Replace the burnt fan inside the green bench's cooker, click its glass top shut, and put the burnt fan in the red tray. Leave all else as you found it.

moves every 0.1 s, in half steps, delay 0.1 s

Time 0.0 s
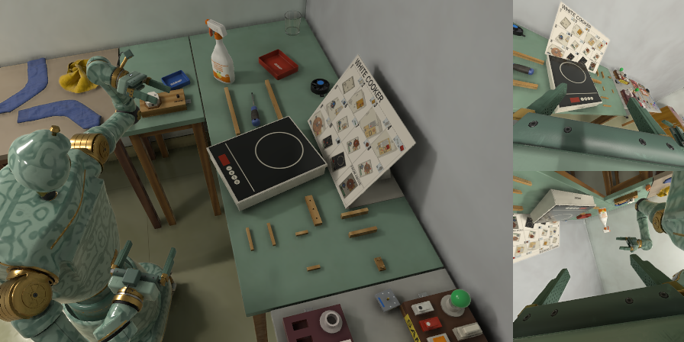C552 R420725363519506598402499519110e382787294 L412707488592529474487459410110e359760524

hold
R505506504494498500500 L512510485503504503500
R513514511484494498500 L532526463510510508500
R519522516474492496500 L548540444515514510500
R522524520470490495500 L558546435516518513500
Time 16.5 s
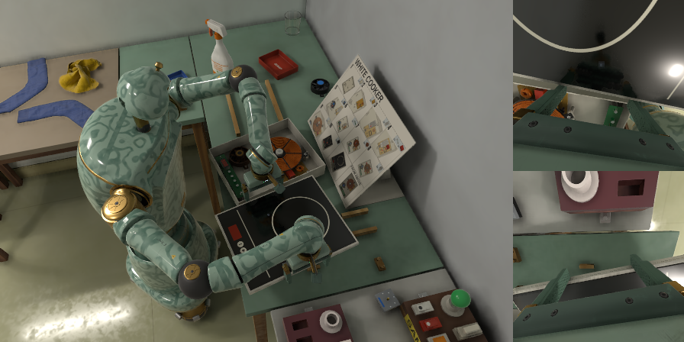C552 R523770360506600497409504459110e452722339 L492770431499600507409503458110e477701498

R492568520 L507564477
R492564527 L505562481
R490552526 L505548481
R490538526 L505534483
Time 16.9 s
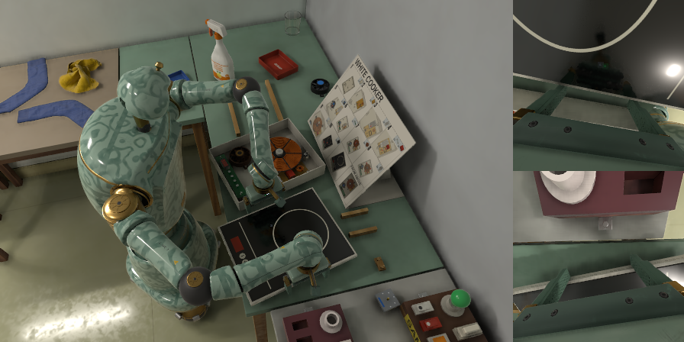C552 R523785358506600496409504460110e451730337 L492784429500600507409503458110e479710494

R492526527 L505520483
R492518527 L505512483
R492508527 L505504483
L507498483
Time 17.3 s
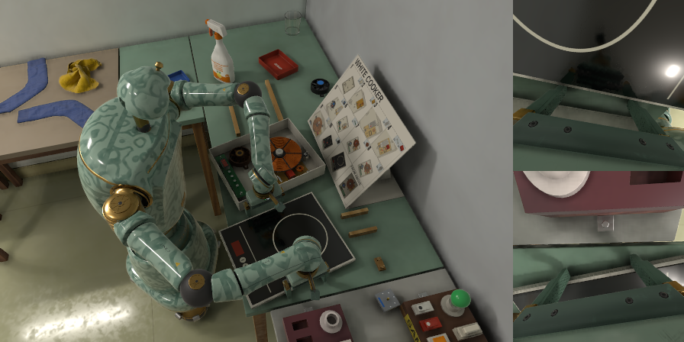C552 R523791358506600496409504460110e451733337 L492790429500600507409503458110e480714493

hold
hold
R496502516 L504498491
R502502507 L501498498
R505500498 L495498507
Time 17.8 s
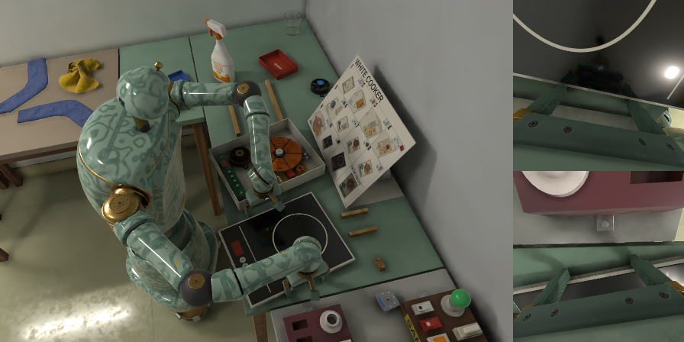C552 R523791358506600497409504459110e451733338 L492790429501600505409503458110e480714494

R507500488 L493492512
R503498486 L496462511
R500496494 L497428507
L497404507501498498500
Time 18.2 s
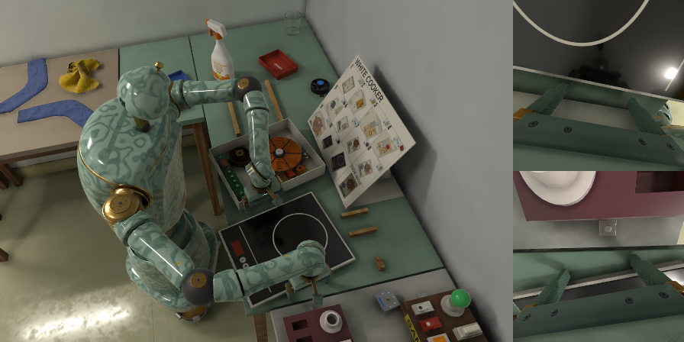C552 R525791357505600499409504460110e452734338 L492785431502600504409503459110e480712497

L496400509501494498500
L495426517500482496500
L490460526501472492500
L488486530500466489500
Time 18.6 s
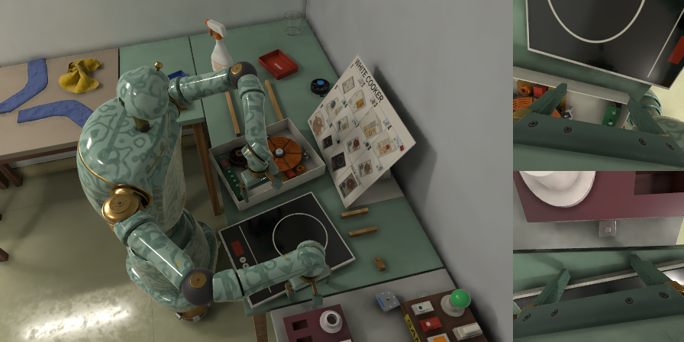C552 R524791357505600499408504460110e452733338 L490768434504600504413506451110e477701501

L488496530499464491500
L488500530499464491500
L490500531500464489500
L488500532500464489500
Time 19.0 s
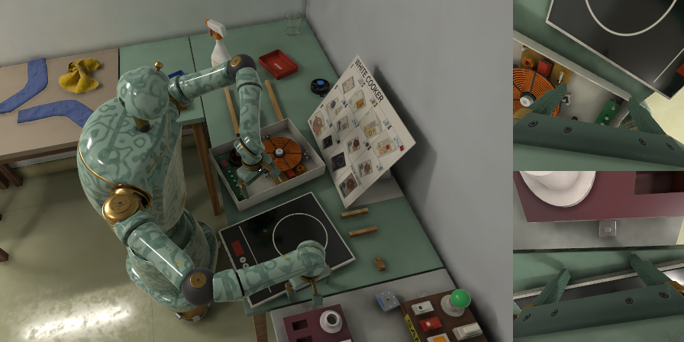C552 R525791357505600499408504460110e452733338 L488767440511599505429511430110e477698506

L488500532499464491500
L488498532499464491500
L490498531500464489500
L488500530500464489500
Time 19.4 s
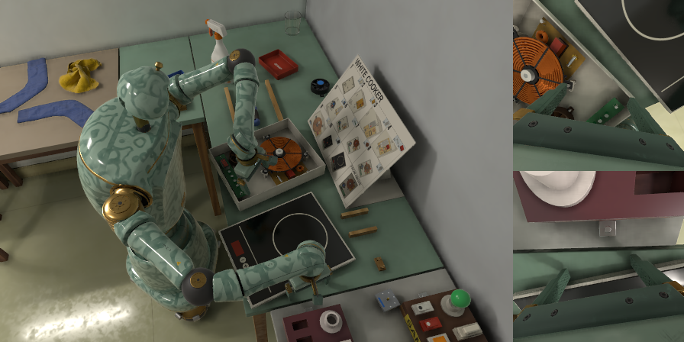C552 R525791357505600499408504460110e452733338 L486767447516598508451515414110e476696511

L488500532499466491500
L488500532499466491500
L488498532500464489500
L488498532500464489500
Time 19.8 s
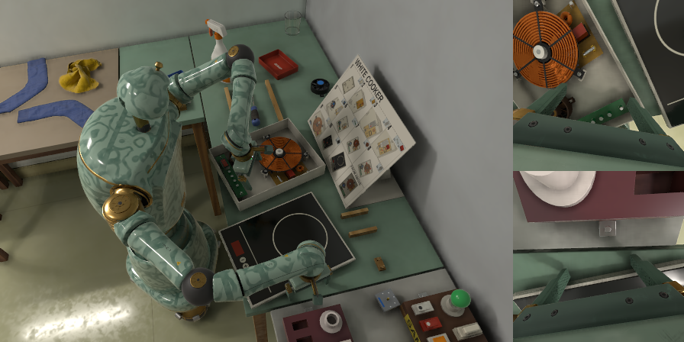C552 R525791357505600499408504460110e452733338 L484767453521597512476518405110e475694515

L488500532500464489500
L488500532499464491500
L486498531499464491500
L486498531500464489500
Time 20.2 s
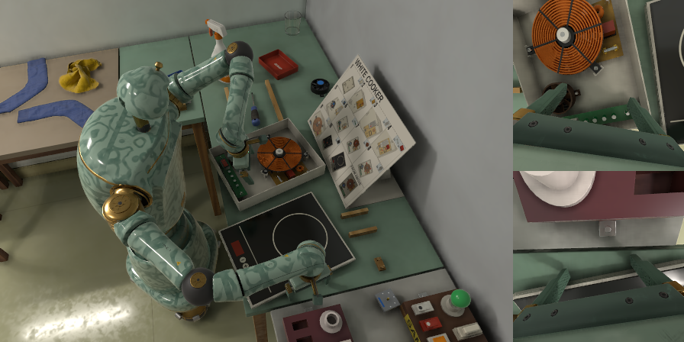C552 R525791357505600499408504460110e452733338 L481767460524595518504518402110e474693517

L488500532500464489500
L488500532500466489500
L488498532499466491500
L486498531501464492500e495492507
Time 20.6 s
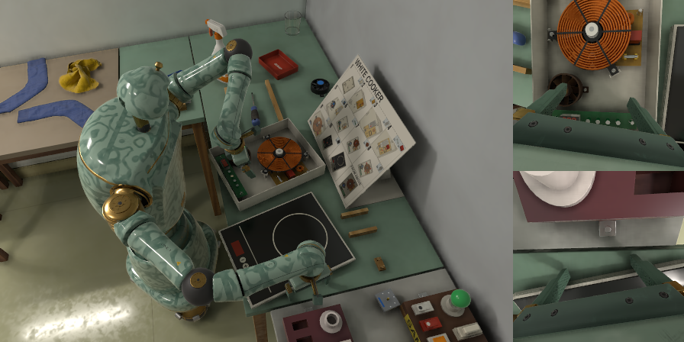C552 R525791357505600499408504460110e452733338 L479767466526593524530516406110e474692520

Re500508500 L486500531502464490500e496492505
L486500531500464489500e496496505
L487500533500464489500
L487498533499464491500
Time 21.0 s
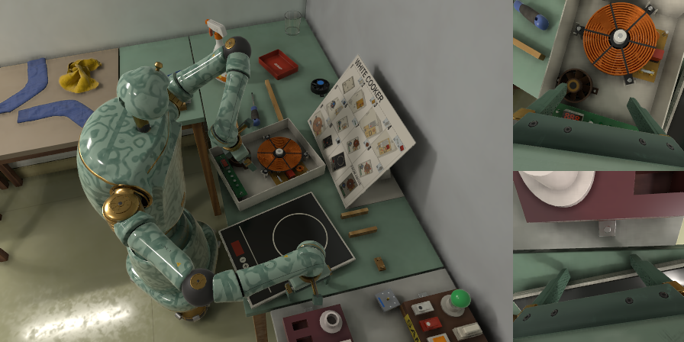C552 R525791357505600499408504460110e452734338 L476767473526592531555512417110e473691521

L485498533499464491500
L484500530500464489500
L486500531500466489500
L486500531500466489500
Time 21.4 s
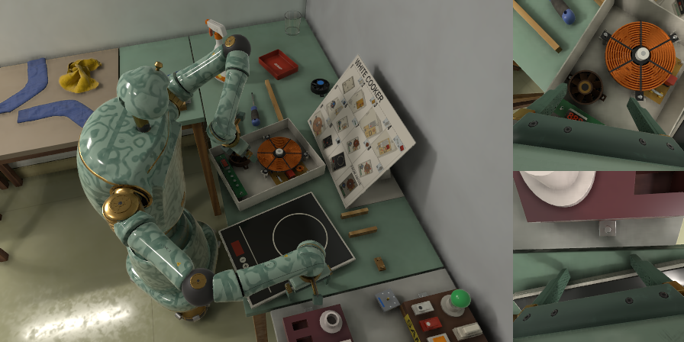C552 R525791357505600499408504460110e452734339 L473767480523590537575507435110e472691524

L486498531499464491500
L486498531499466491500
L488500525499470491500
L492500516500482494500
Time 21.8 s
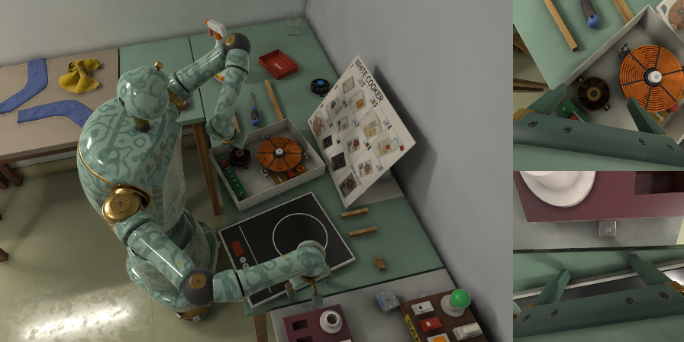C552 R525791357505600499408504460110e452734339 L470767486520589541589501455110e472692528

hold
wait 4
R499500502
R501500503
hold
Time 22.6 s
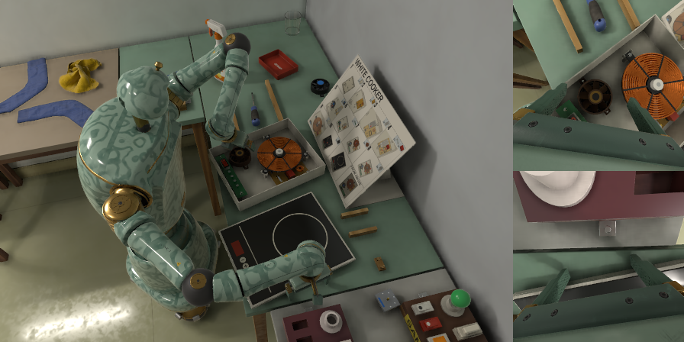C552 R525791357505600499408504460110e452734339 L469767487519588543592499460110e472692529

hold
hold
L496522500500500500460
L496544500500500500460
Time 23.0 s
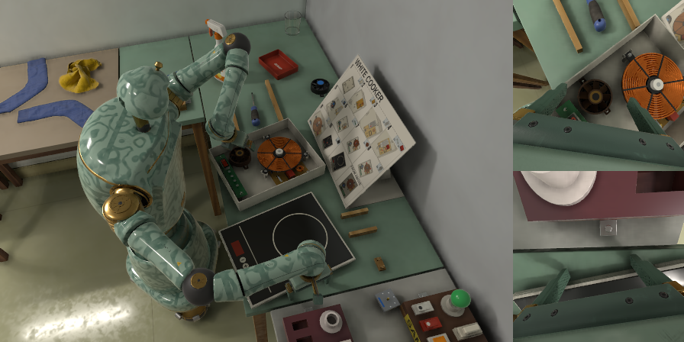C552 R525791357505600499408504460110e452734339 L469768487520588543592499460110e472692529

L496550500499500502460
L498540499499500502478
L497532501500500500500
L496526499
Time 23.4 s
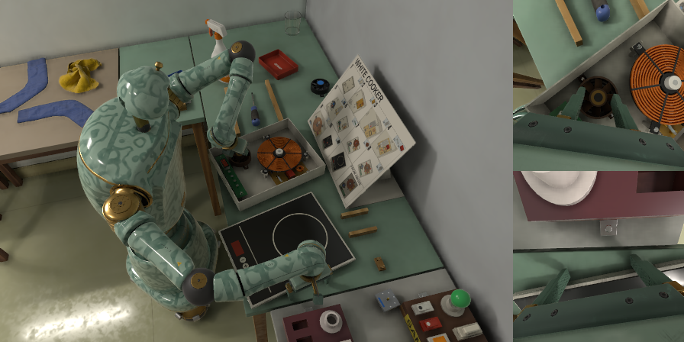C552 R525791357505600499408504460110e452734339 L469777487519588543592500460048e476699527

L498516499
hold
hold
hold
L497500501500500500460
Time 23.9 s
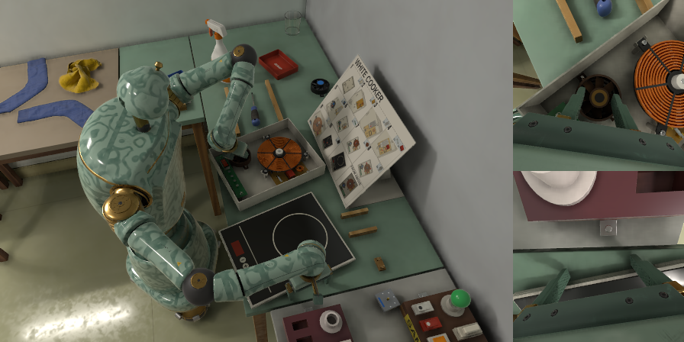C552 R525791357505600499408504460110e452734339 L469780487519588543592500460048e477701526

L497500501500500500460
L498498499500500500460
L497498501500500500490
L497498501500500500490
L497498501500500500490
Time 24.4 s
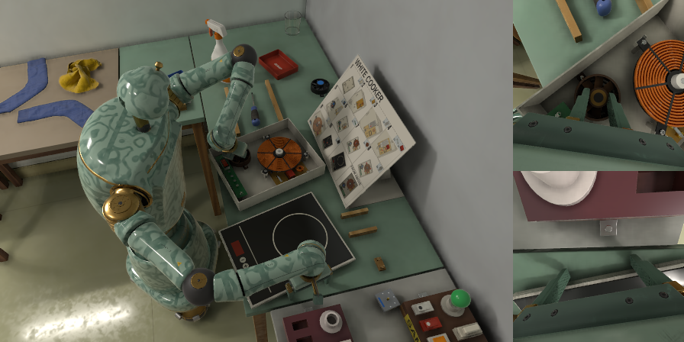C552 R525791357505600499408504460110e452734339 L469780487519588543592499460032e477701526

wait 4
L499482502
L499462502
L499436502
L503424508
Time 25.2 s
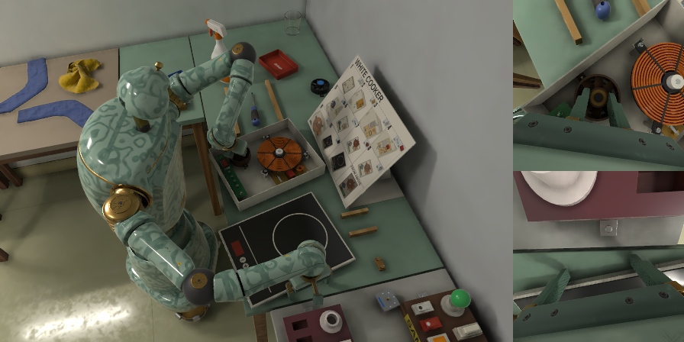C552 R525791357505600499408504460110e452734339 L469777487519588543592500460032e476699527

L521438539502496501500
L540462572503492499500
L552482591501490498500
L556492597501490498500
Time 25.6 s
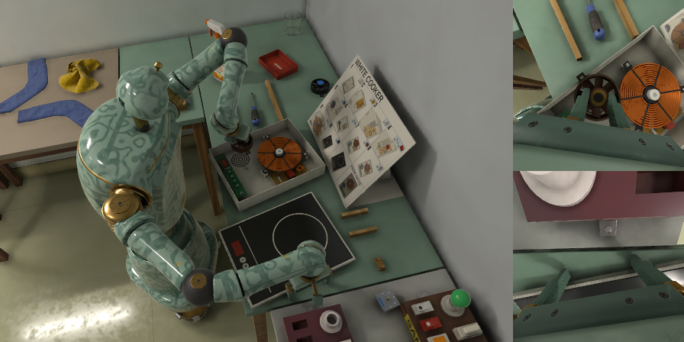C552 R525791357505600499408504460110e452734339 L473764495518588543593500462032e468691538

R498498499 L556498597503492499500
L557498600503492499500
L557498600503490499500e456526573
L555498599503490499500e463540567
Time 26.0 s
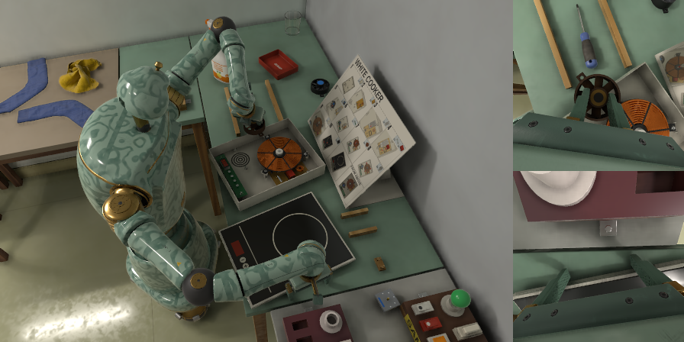C552 R525791357505600499408504460110e452734339 L485764515514589544595500469032e458693557

L557500600503492499500e465546561
L557500600503492499500e468540550
L557500600503490497500e473530537
L557498600503490497500e477532532
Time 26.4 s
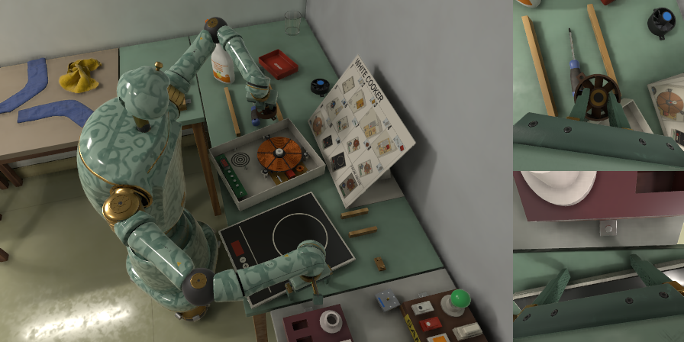C552 R525791357505600499408504460110e452735339 L496764536511589544597500475032e450702569

L557498600503492499500e484530524
L557500602503490499500
L552498602503490499500
L544498606503488499500
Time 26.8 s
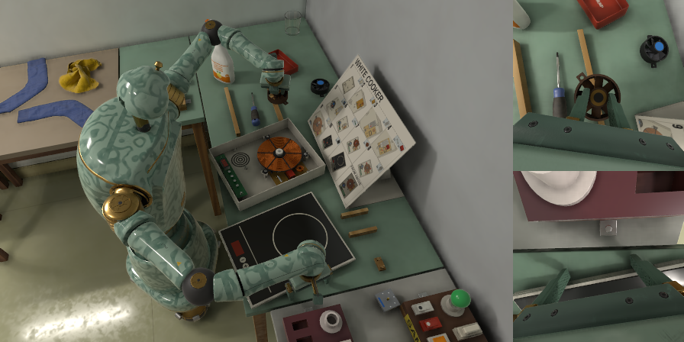C552 R525791357505600499408504460110e452734339 L508764557508589545598500482032e446707574

L534498610503486499500
L522500612503484499500
L509498613503480499500
L498498615503478499500
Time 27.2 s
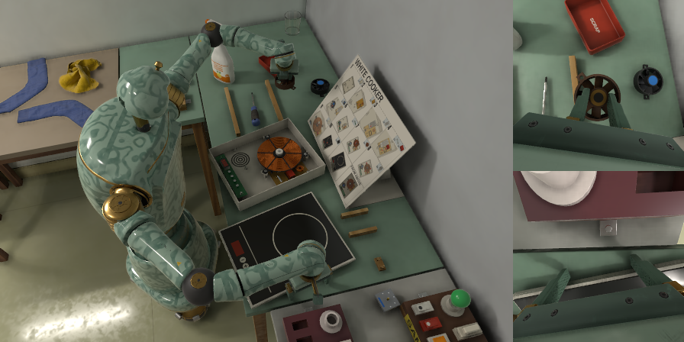C552 R525791357505600499408504460110e452734339 L515764579503589546600500492032e445710576

L489498616503478499500
L482502616503478499500
L481510613504480500500
L480520610504484500500
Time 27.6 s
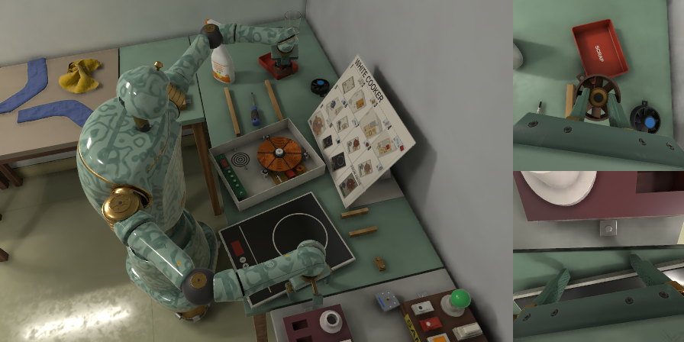C552 R525791357505600499408504460110e452734339 L513764603496589545600500508032e444713578

L483530599503490499500
L487534581
L493522551
hold
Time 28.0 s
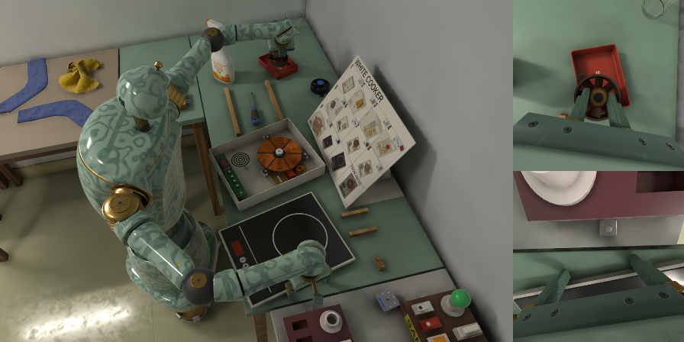C552 R525791357505600499408504460110e452734339 L510770623493589545599500516032e445718578

hold
hold
L499518525
L498538549
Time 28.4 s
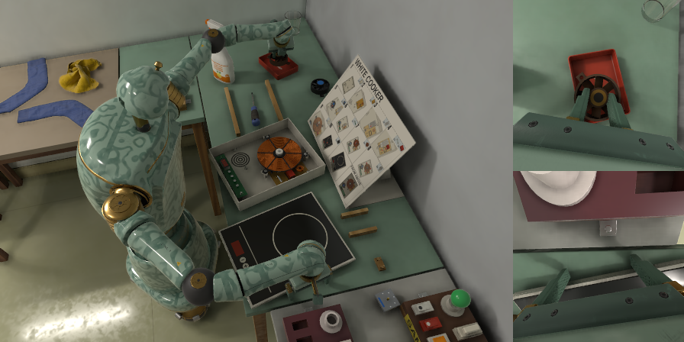C552 R525791357505600499408504460110e452734339 L509771625493589546599500516032e445719578

L499554540
L500560517
L499550502
L498534499500500500500
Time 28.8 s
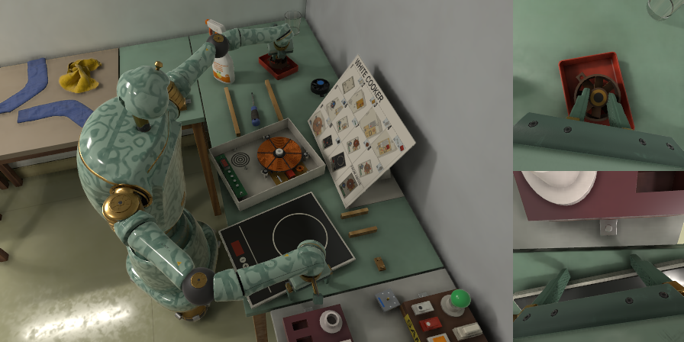C552 R525791357505600499408504460110e452734339 L509781633493588546599500516032e449724577

L498516499
hold
hold
hold
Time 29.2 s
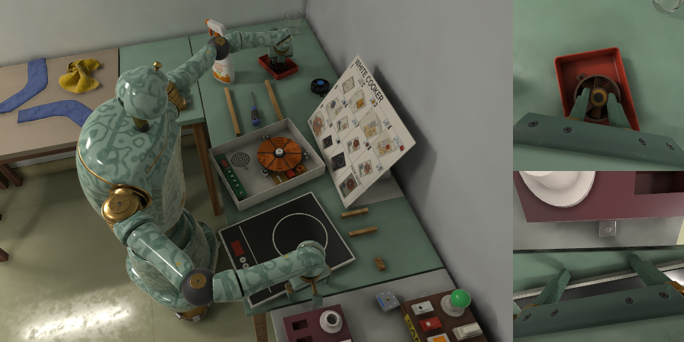C552 R525791357505600499408504460110e452734339 L509785632493588546599500516032e449725576

L499510504500500500512
hold
hold
hold
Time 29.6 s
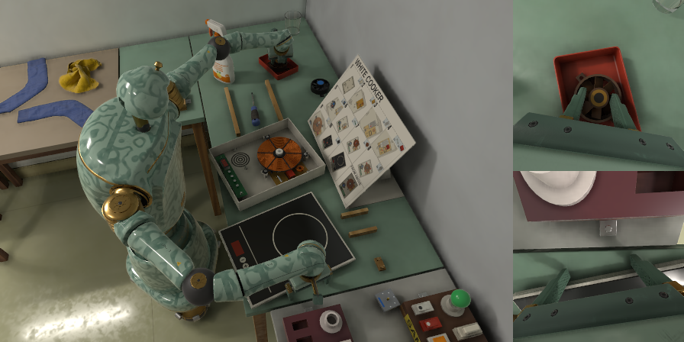C552 R525791357505600499408504460110e452734339 L509785632493588547599500516044e449726576

L497486501
L497454501
L503422497500502500500
L511408487500508500500
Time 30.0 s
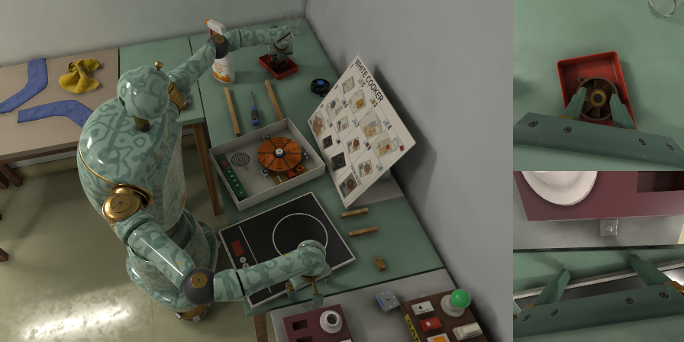C552 R525791357505600499408504460110e452734339 L509780633493588546599500516044e448724577

L524426477500518500500
L538464468502526501500
L546490460503532499500
L547498456503534499500
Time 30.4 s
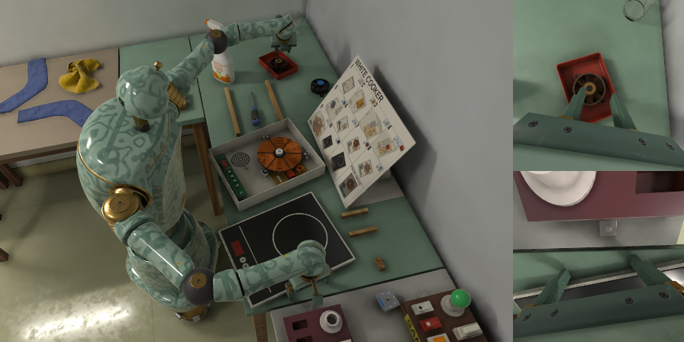C552 R525791357505600499408504460110e452734339 L516768627500588547600500501044e448718576

L547498456503536499500
L550500455500536500500
L550500455500534500500
L548500454501534498500
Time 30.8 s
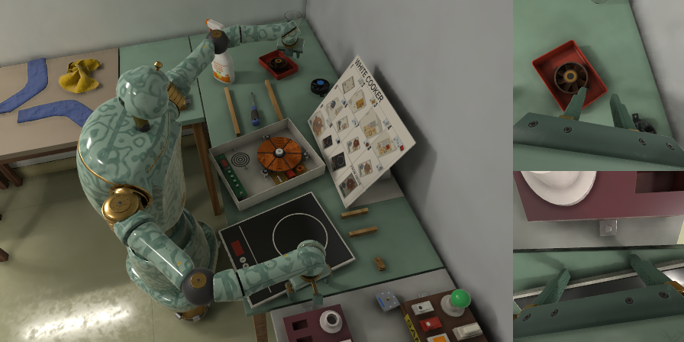C552 R525791357505600499408504460110e452734339 L526768618512587547597499475044e449718576

L548498454503534499500
L547500456503534499500
L548500454501536498500
L548500454500536500500
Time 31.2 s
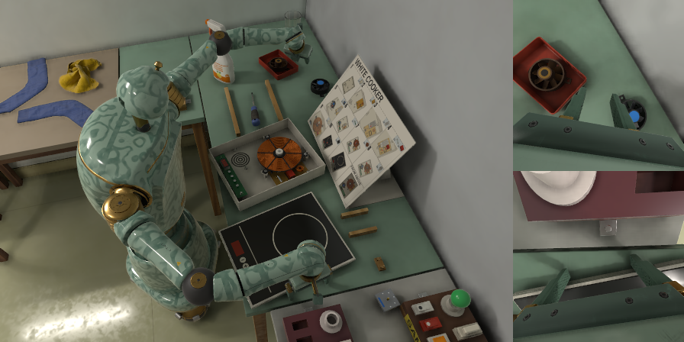C552 R525791357505600499408504460110e452734339 L537767609524586544588499452044e452718574

L550502451500534500500
L557506443503532499500
L560514440503526499500
L557522443501516498500
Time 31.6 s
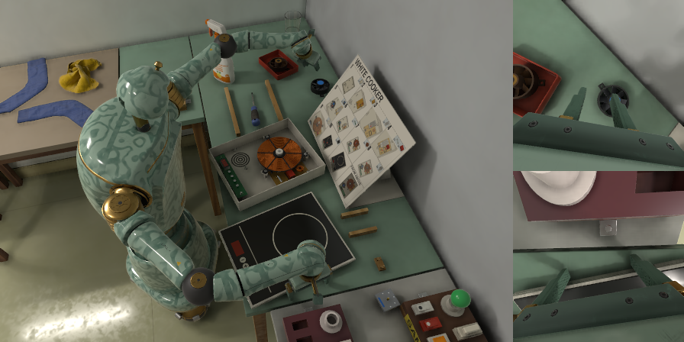C552 R525791357505600499408504460110e452734339 L548768598535586538574500432044e457719570

L542522459498508499500
L519510479
L504500495
hold
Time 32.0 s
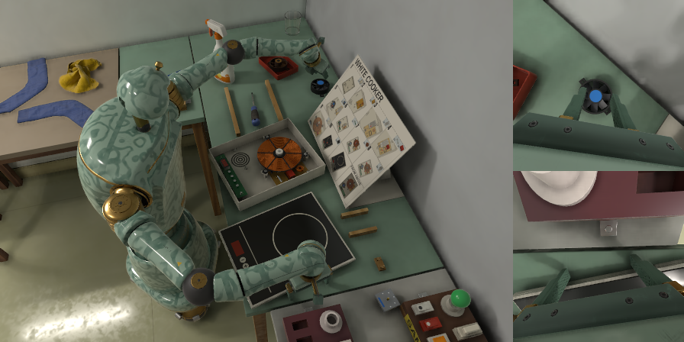C552 R525791357505600499408504460110e452734339 L556772591537586536570500428044e464721563

hold
L500522504501498498504
L500544506
L500550506
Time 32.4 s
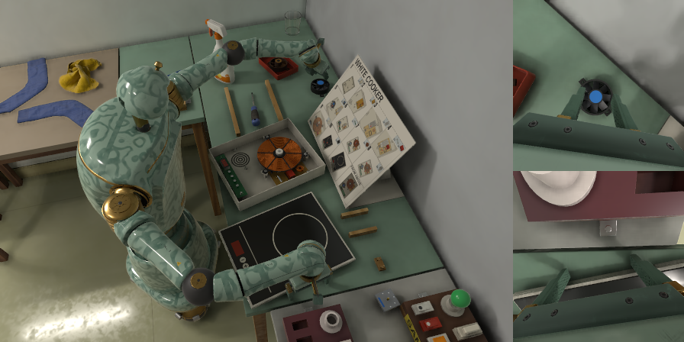C552 R525791357505600499408504460110e452734339 L556775591537586536570500429048e464722563

L500542504
L500534500
L498528499
L498516499
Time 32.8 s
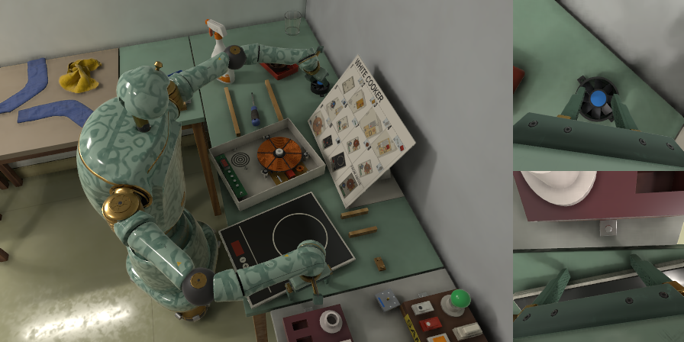C552 R525791357505600499408504460110e452734339 L556784592537585536571500429048e465727562

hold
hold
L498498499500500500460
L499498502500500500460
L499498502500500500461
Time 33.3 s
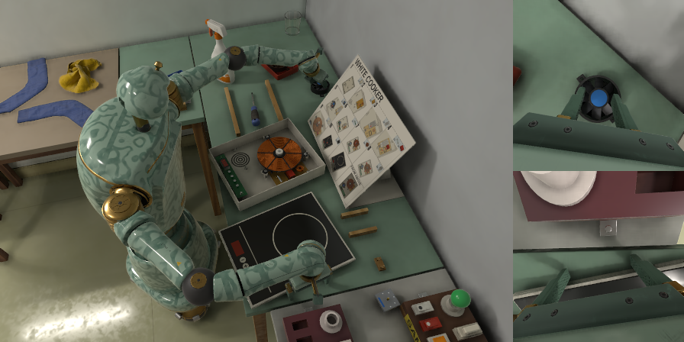C552 R525791357505600499408504460110e452734339 L556785592537585536571500429039e465728562

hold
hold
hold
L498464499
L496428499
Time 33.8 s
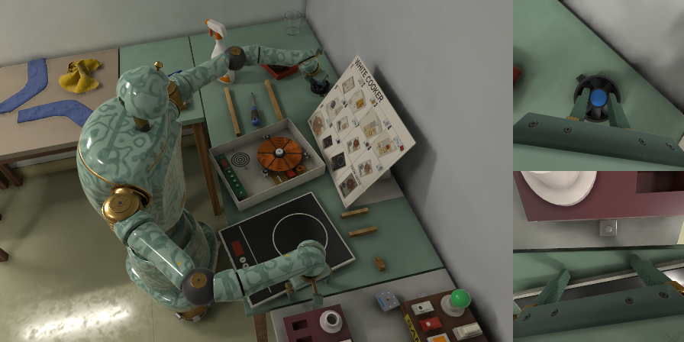C552 R525791357505600499408504460110e452734339 L556785592537586536571500429032e465728562

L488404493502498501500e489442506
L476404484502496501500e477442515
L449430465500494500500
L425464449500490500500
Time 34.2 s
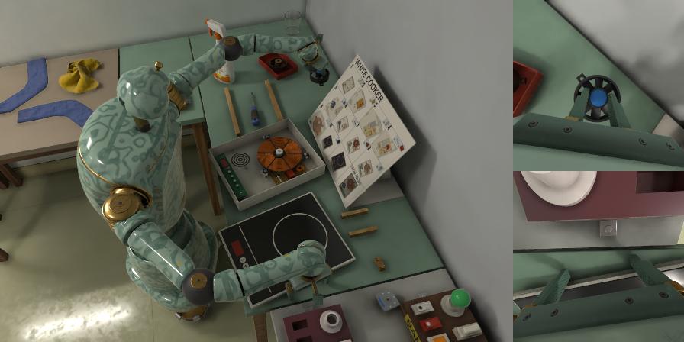C552 R525791357505600499408504460110e452734339 L553766589537585537572500430033e462718564

L409488441499488502500
L409496436499488502500
L410500434499490502500
L411500433499490502500
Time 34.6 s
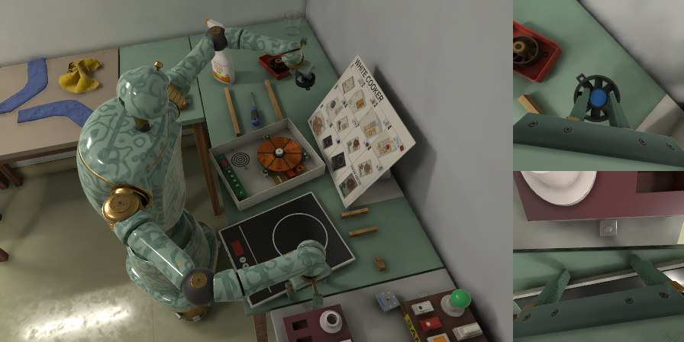C552 R525791357505600499408504460110e452734339 L535763577534585540577500436032e449714574

L413502431499488502500
L415500426499488502500
L419500423499490502500
L422500420499490502500e500480494
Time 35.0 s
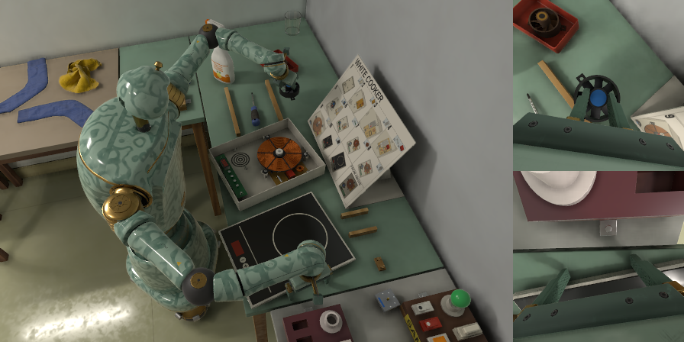C552 R525791357505600499408504460110e452734339 L518763562530585543581500442032e442713579

L428502416499490502500
L431502413497490501500
L435502410497490501500
L435500408499492502500
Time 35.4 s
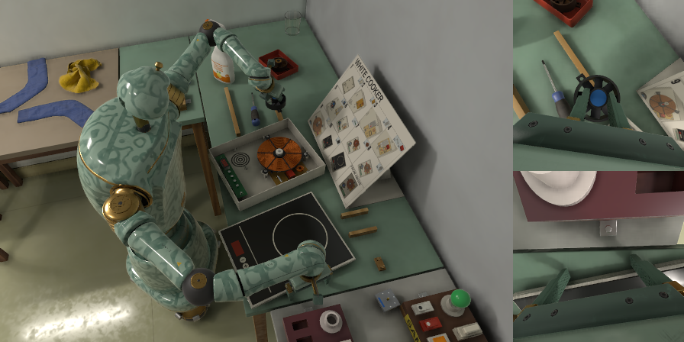C552 R525791357505600499408504460110e452734339 L503764544527586544585500448032e444709577

L439500405499492502500
L441502404499492502500
L443502404499492502500
L441502404497492501500
